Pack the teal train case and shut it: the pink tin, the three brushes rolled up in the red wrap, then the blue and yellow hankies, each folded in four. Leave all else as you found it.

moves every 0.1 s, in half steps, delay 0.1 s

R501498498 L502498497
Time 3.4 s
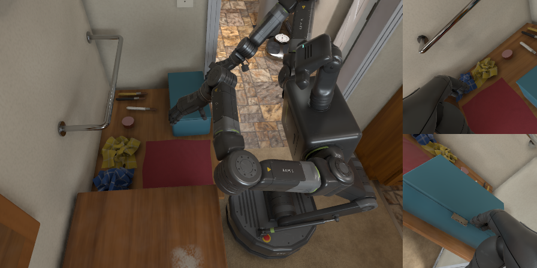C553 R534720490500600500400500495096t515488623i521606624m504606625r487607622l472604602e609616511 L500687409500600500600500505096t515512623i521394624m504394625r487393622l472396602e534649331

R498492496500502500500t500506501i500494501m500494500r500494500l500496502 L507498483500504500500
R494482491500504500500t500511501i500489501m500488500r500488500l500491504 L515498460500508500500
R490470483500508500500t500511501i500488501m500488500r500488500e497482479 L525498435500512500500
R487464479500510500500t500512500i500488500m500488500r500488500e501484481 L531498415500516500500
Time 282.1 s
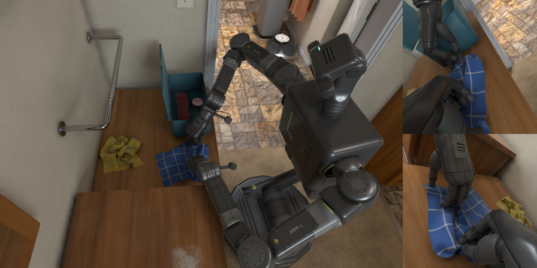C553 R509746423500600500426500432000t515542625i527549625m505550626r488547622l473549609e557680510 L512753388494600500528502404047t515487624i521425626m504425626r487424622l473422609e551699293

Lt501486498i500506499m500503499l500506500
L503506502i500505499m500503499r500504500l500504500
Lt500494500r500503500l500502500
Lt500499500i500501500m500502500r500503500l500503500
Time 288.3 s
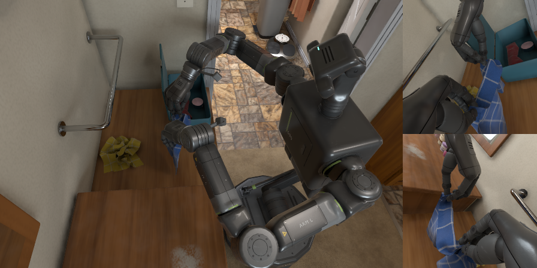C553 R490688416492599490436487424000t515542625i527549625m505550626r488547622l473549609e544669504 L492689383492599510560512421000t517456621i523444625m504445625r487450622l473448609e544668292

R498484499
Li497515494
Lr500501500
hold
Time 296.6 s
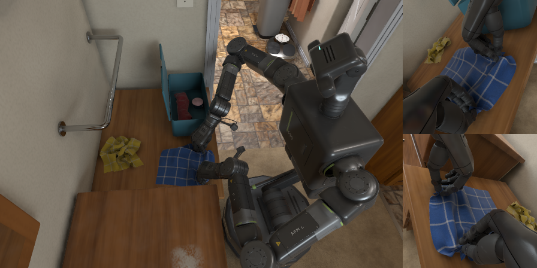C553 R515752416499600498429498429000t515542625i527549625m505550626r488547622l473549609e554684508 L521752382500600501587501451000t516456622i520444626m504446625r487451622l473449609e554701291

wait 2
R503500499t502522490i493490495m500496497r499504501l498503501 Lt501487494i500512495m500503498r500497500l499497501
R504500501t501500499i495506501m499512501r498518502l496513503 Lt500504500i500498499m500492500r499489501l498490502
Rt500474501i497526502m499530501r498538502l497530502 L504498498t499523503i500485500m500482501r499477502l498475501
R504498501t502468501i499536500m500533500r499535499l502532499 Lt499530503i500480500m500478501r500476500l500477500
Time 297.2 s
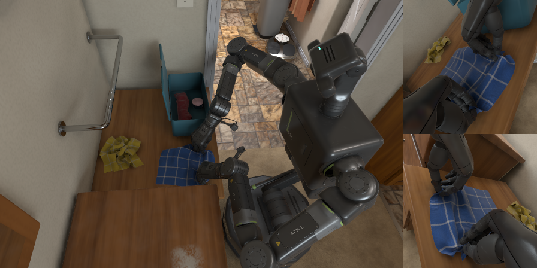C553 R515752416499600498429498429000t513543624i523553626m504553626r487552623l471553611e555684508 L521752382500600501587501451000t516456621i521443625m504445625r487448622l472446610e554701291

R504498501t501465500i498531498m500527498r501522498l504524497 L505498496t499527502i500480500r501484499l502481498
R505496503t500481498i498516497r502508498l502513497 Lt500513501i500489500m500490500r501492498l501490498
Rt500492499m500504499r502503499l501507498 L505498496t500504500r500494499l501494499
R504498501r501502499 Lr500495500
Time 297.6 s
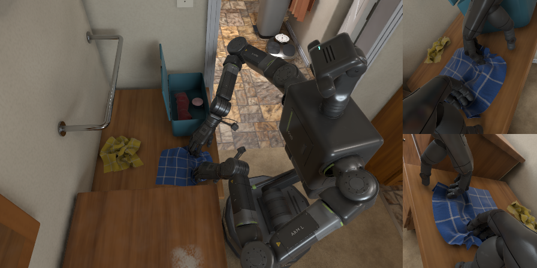C553 R515752417499600498429498429064t515508625i521587625m504587625r487586622l472586610e555683508 L522752382500600501587501451048t515485624i521422625m504423626r487425622l472421609e555701290

R504498501l501501500 L504498498
R506498502i500499500 L504498498
L504500498
R504500501 L504500498
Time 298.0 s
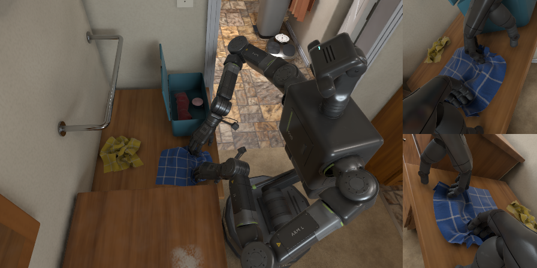C553 R516752418499600498429498429066t515506624i521588625m504588625r488588621l473590609e556683509 L522752382500600501587501451050t515486624i521421625m504421626r487420622l472418609e555701290

R503500502 L504502498
R505502503l500501500 L505502496
hold
R504500501 L505502496
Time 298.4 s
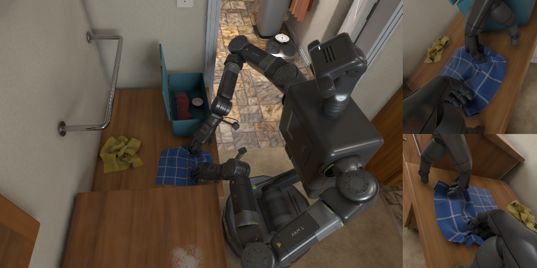C553 R517752418499600498429498429066t515506624i521587625m504588625r488588621l473590609e556683509 L523753381500600501587501451050t515486624i521421625m504420625r487420622l472418609e555702290

R504500501m500500501
R503502502 L505500496498500499500m500501500
R503502502m500499501 L505500496
R503500502 L505502496
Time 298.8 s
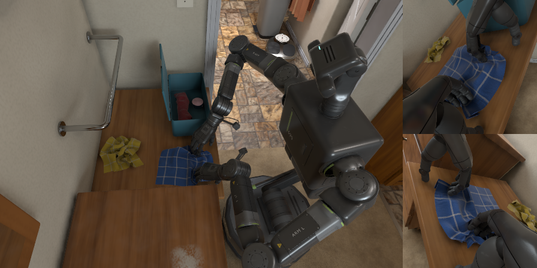C553 R517753419499600498429498429066t515506624i521587625m504588625r488588621l473589609e557683509 L523753381499600501587501451050t515486624i521421625m504420625r487420622l472418609e556702289

R504502501 L504502498
hold
R503500499m500500499
Rt500498500
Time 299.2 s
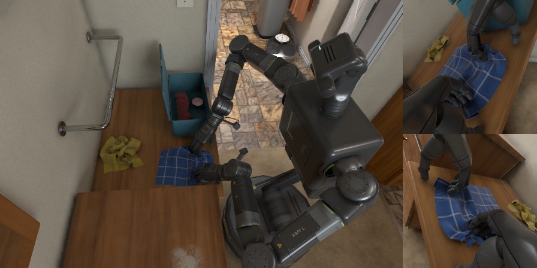C553 R518753419499600498429498429065t515507624i521587625m504587626r488588621l473589609e557682510 L523753381499600500587501451050t515486624i521421625m504420625r487420622l472418609e556702289

hold
Lm501501500
hold
R502500501501500498500
R500500500505502496500t500497500 L501500498498500496500i501500500
R499500497508502496500 L500500500497498493500
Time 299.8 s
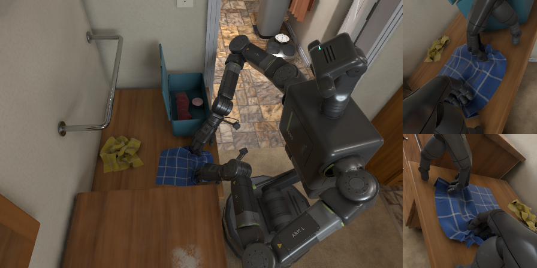C553 R518753419499600498429498429065t515507624i521587625m504587625r488588621l473589609e557682509 L524753381499600500587501451050t515486624i521420625m505421625r487420622l472418609e556702289

R499498497508502496500t500499500 L500500500496498492500
R501500498506504495500t500501500i500500501m500501501 L503500499496498492500m499500500
R503500499503504495500
R506502502502504497500 L507502497499496497500i500501500
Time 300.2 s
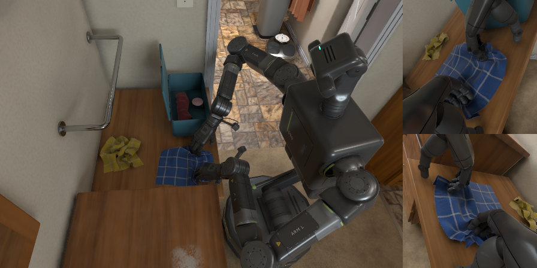C553 R518753419502600503428504430067t515505624i521587625m504587625r488588621l473589609e555683508 L524752381504600498588496453050t515486624i522420625m505421625r487420622l472418609e554701291

R508502506503506499500i500501500 L509502497
R512502508503506499500 L515502496498496499500
R516502508501506498500m501499501 L518502495498496499500m500499501
R516500508501506498500i500499500 L519502496i499502500
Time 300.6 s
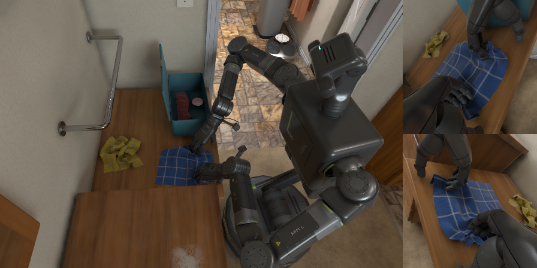C553 R519752420503600503426504433068t515506624i521588626m504589625r488588621l473589609e556683509 L525752380504600498589495455050t515486624i522420625m504421625r487420622l472418609e554701291

R517500507501506498500 L518502495499498497500
R514500507501506498500m500498500 L518502495501496498500
R513500506i500499500 L515502496i500499500
R511500505501504498500m500498500 L512502496498498499500
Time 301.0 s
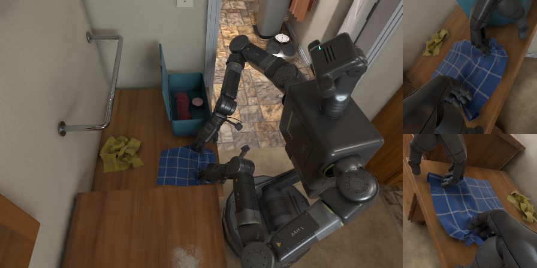C553 R522752421503600503423504436067t515506624i521588626m504588626r488588621l473589609e558682510 L528752380505600498590495457050t515486624i521422625m504420625r487420622l472418609e555703290

Ri500499500 Lm500501500
hold
Ri499499500
hold
Rm500499500 L504500498m500501500
Ri499498500
hold
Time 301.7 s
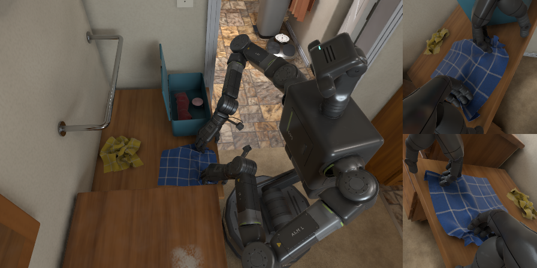C553 R523752422504600503422505437067t515506624i521588626m504587625r488588621l473589609e558682510 L530752379505600497590495457050t515486624i521421625m504420625r487420622l472418609e556703290

hold
R501482498t500502500i500498500m500498500r500498500l499500500 L501486498t500498500i500502500m500502500r500502500l500502500
R502464497t500508500i500493500m500493500r500492500l500494500 L501472498i500501500m500501500r500506500l500506500
R502450494t500512500i500489500m500489500r500488500l500490500 L500462500t501489499i500505500m500502500l500506500
R501450496t500507500i500497500m500498500r500494500l500494499 L498462499t500499500i500501500m500501500r500503500l500503500
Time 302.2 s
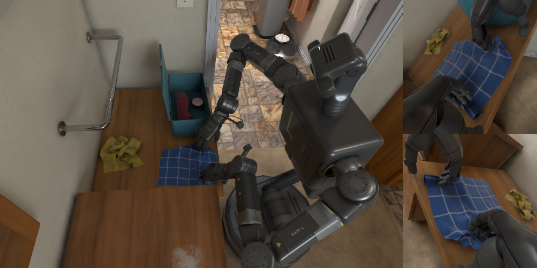C553 R523749422504600503422505437061t515508624i521584626m504585625r488585621l472587610e558681511 L530750379505600497590494457048t515485624i521422625m504422625r487422622l472420609e555702290

R493452496500502500500t500501500i500499500m500499500r500499500l500502499 L488468499502496501500t500491499i500506500m500504500r500503500l500503500
R483458496499504502500t500503500i500497500m500497500r500498500l500499500 L472474498502488504500t499503500i500501500m500502500r500499500l500499500
R470462494498508503500t500506499i500494499m500496499r500494500l500493500 L453480497502480504500t500502500
R462466496497510505500t501516498i500490499m500494499r500497500l500495500 L442484497502476504500e484492516
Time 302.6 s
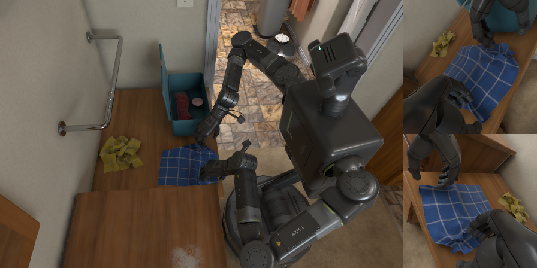C553 R521740421504600503421505438049t515515624i521579626m504579625r488579621l473583609e558678511 L527744379504600498592495461037t515478624i521426625m504425625r487426622l472424609e553699291

R456472497497512505500t500499500i500499500m500499500 L436488495501472506500e484492520
R458480498498512503500t500497501 L437494496501472506500e484498523
R459484496498512503500 L446500497499472504500e486502527
R463490497499510502500 L453508497498474503500
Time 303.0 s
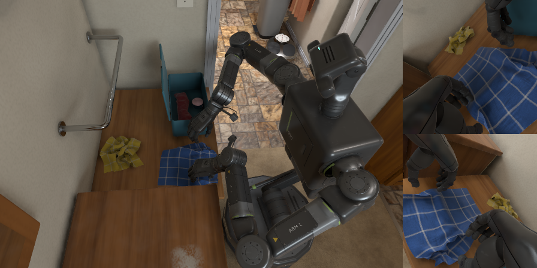C553 R512734421501600501417501445039t515520624i521574625m504575625r488576621l473577609e555678510 L514741379501600500598499479042t515481624i521425625m504424625r487425622l472423609e550698295

R465492498500510500500 L458514498498474503500
R467494499502508501500 L463520497496474502500
R472494498502508501500 L469518496496478502500
R479496498500506500500 L478514497497484501500
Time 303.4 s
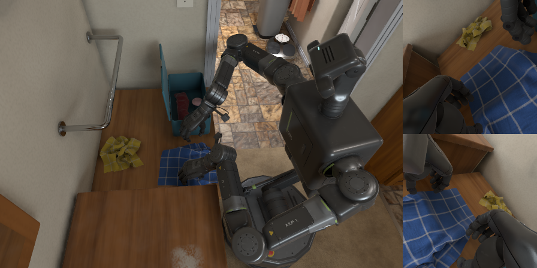C553 R505733421501600500413501451042t515518625i521575625m504576625r488576621l473578609e552680507 L504744378500600498600500497042t515482624i521425625m504424625r487425622l472423609e548700301

L488508499499492502500
R498498499 L498502499499496502500
L501498498
hold
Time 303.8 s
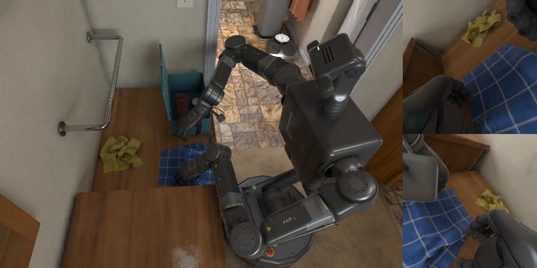C553 R502733421501600500412501453042t515518625i521575625m504576625r488576621l473578609e550681506 L501747378500600497600500505042t515482624i521425625m504424625r487425622l472423609e548701304

hold
hold
L503508499
L503518499
L503524499
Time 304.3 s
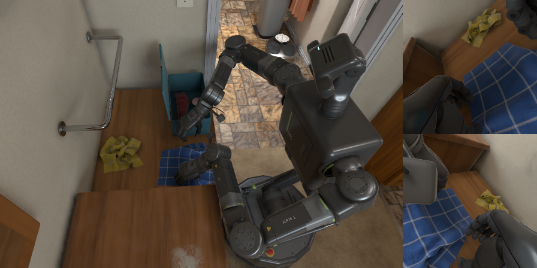C553 R502733421501600500412501453042t515518625i521575625m504576625r488576621l473578609e550681506 L501748378500600496600500505042t515482624i521425625m504424625r487425622l472423609e548701304

L503522499
L503512499
hold
hold
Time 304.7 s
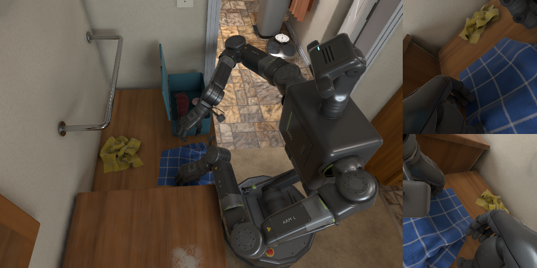C553 R502733421501600500412501453042t515518625i521575625m504576625r488576621l473578609e550681506 L501752378500600496600500505042t515482624i521425625m504424625r487425622l472423609e549704305

L501498498
L501502498
L501504498
L503506499
L503504499
L504506498
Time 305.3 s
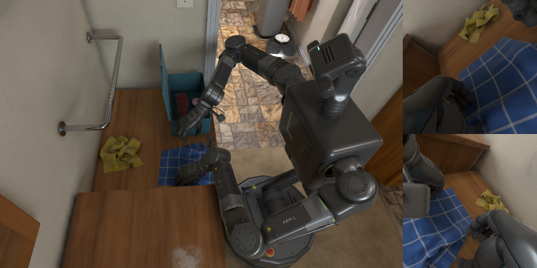C553 R502733421501600500412501453042t515518625i521575625m504576625r488576621l473578609e550681506 L501753378500600496600500505042t515482624i521425625m504424625r487425622l472423609e549704305

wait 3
Li501499500
Lt500501501
hold
hold
Lt500496500i500504500m500505500r500505500l500505500
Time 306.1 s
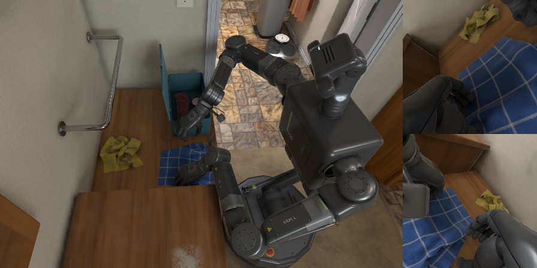C553 R502733421501600500412501453042t515518625i521575625m504576625r488576621l473578609e550681506 L501753378500600497600500505042t515481624i521424625m504424625r487425622l472423609e549704305

Lt500495500
L501506498501500498500i500505500m500505500r500505500l500505500
Lt500495500i500505500m500505500r500506500l500505500
L502504497t500495500m500505500r500506500l500505500
